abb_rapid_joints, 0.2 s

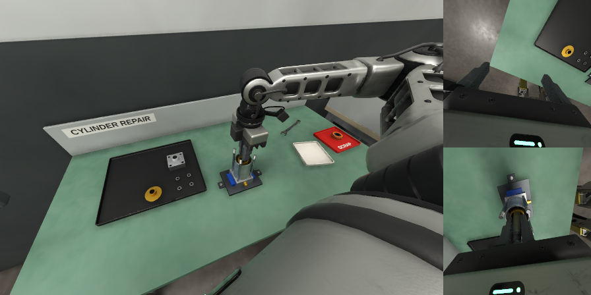R joints 104 73 -107 130 -89 84 -21, 331 -272 139, 0 0 -100, -98 21 0, 15. L joints -32 133 36 112 123 -75 42, 395 257 253, 0 0 -100, 0 -100 0, 110. Torso joints 452. Base. Head -33 45. Camera 108 -44 477, 59 -39 -71, -54 -84 0
T_ROB_R: MoveAbsJ [104.3,72.5,-107.5,129.7,-89.0,84.3,-21.3], vmax, fine, tool0;
T_ROB_R: g_MoveTo 15.4;
T_ROB_L: MoveAbsJ [-31.7,133.0,36.3,111.6,122.6,-74.7,42.0], vmax, fine, tool0;
T_ROB_L: g_MoveTo 110.0;
Set_torso [451.7];
Set_base [0.0,0.0,0.0];
Set_head [-33.0,44.9];

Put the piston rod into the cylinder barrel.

T_ROB_R: MoveAbsJ [103.7,72.4,-107.7,129.7,-89.7,83.8,-21.2], vmax, fine, tool0;
T_ROB_R: g_MoveTo 0.4;
T_ROB_L: MoveAbsJ [-31.6,132.9,36.3,111.6,122.6,-74.7,42.0], vmax, fine, tool0;
Set_head [-32.9,44.9];
